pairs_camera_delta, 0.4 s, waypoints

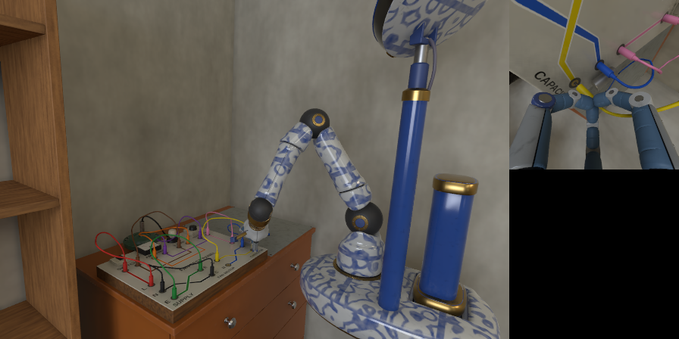R -4 263 1121, -9 55 83, -4 -83 55, 1, tips 0 -9 130, 8 2 134, -8 2 133. Base. Camera 1439, 4 -98 -18

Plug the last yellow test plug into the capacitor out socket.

position x=+0 y=+7 z=-7 rotation rx=+0.0 ry=-0.5 rz=-0.1 grip=-1 thumb thumb_x=+0 thumb_y=+6 thumb_z=-4 index index_x=-16 index_y=-7 index_z=-13 middle middle_x=+16 middle_y=-6 middle_z=-12 | base forward=+0 left=+0 turn_left=+0.0
